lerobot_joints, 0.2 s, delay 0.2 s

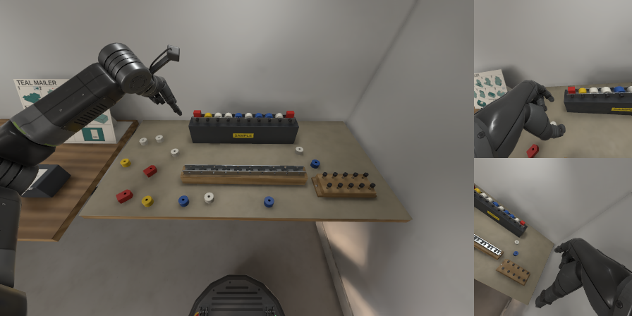R joints 124 66 -60 83 85 -115 16, 389 -444 530, 0 0 -100, 100 0 0, 71, tips 15 -12 123, 15 104 124, 6 44 75, -10 40 66, -21 39 60. L joints 85 44 -65 98 50 -81 80, 607 204 293, 25 -28 -93, -89 -43 -11, 35, tips 15 -12 125, 15 -81 125, 6 -43 75, -10 -40 66, -22 -39 60. Torso joints 296. Base. Head 0 45. Camera 92 -1 587, 68 0 -73, 0 -100 0
{"right_j1.pos": 123.8, "right_j2.pos": 65.8, "right_j3.pos": -59.7, "right_j4.pos": 83.5, "right_j5.pos": 84.7, "right_j6.pos": -115.0, "right_j7.pos": 16.0, "right_grip.pos": 74, "right_thumb_x.pos": 15.1, "right_thumb_y.pos": -12.3, "right_thumb_z.pos": 123.0, "right_index_x.pos": 15.4, "right_index_y.pos": 104.1, "right_index_z.pos": 124.3, "right_middle_x.pos": 6.0, "right_middle_y.pos": 43.6, "right_middle_z.pos": 74.6, "right_ring_x.pos": -9.7, "right_ring_y.pos": 40.4, "right_ring_z.pos": 66.3, "right_little_x.pos": -21.1, "right_little_y.pos": 38.6, "right_little_z.pos": 60.0, "left_j1.pos": 85.1, "left_j2.pos": 44.0, "left_j3.pos": -65.1, "left_j4.pos": 97.6, "left_j5.pos": 49.6, "left_j6.pos": -80.8, "left_j7.pos": 79.9, "left_grip.pos": 37, "left_thumb_x.pos": 15.2, "left_thumb_y.pos": -11.8, "left_thumb_z.pos": 124.8, "left_index_x.pos": 15.2, "left_index_y.pos": -81.1, "left_index_z.pos": 125.5, "left_middle_x.pos": 6.1, "left_middle_y.pos": -43.5, "left_middle_z.pos": 74.6, "left_ring_x.pos": -9.9, "left_ring_y.pos": -40.2, "left_ring_z.pos": 65.8, "left_little_x.pos": -21.5, "left_little_y.pos": -38.7, "left_little_z.pos": 59.9, "t1.pos": 296.2, "forward.pos": 0.0, "left.pos": 0.0, "turn_left.pos": 0.0, "pan.pos": -0.1, "tilt.pos": 44.9}

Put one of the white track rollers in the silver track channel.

{"right_j1.pos": 124.1, "right_j2.pos": 65.6, "right_j3.pos": -59.7, "right_j4.pos": 83.2, "right_j5.pos": 84.6, "right_j6.pos": -115.2, "right_j7.pos": 15.9, "right_grip.pos": 74, "right_thumb_x.pos": 14.9, "right_thumb_y.pos": -12.0, "right_thumb_z.pos": 123.1, "right_index_x.pos": 15.8, "right_index_y.pos": 105.7, "right_index_z.pos": 124.2, "right_middle_x.pos": 6.0, "right_middle_y.pos": 43.6, "right_middle_z.pos": 74.5, "right_ring_x.pos": -9.8, "right_ring_y.pos": 40.7, "right_ring_z.pos": 66.4, "right_little_x.pos": -20.9, "right_little_y.pos": 38.6, "right_little_z.pos": 59.9, "left_j1.pos": 75.5, "left_j2.pos": 51.1, "left_j3.pos": -64.9, "left_j4.pos": 92.2, "left_j5.pos": 43.8, "left_j6.pos": -65.4, "left_j7.pos": 86.1, "left_grip.pos": 37, "left_thumb_x.pos": 15.3, "left_thumb_y.pos": -12.1, "left_thumb_z.pos": 124.8, "left_index_x.pos": 15.3, "left_index_y.pos": -81.8, "left_index_z.pos": 125.6, "left_middle_x.pos": 6.1, "left_middle_y.pos": -43.5, "left_middle_z.pos": 74.5, "left_ring_x.pos": -10.0, "left_ring_y.pos": -40.4, "left_ring_z.pos": 66.5, "left_little_x.pos": -21.3, "left_little_y.pos": -38.7, "left_little_z.pos": 60.1, "t1.pos": 294.7, "forward.pos": 0.0, "left.pos": 0.1, "turn_left.pos": 0.0, "pan.pos": -0.1, "tilt.pos": 44.9}
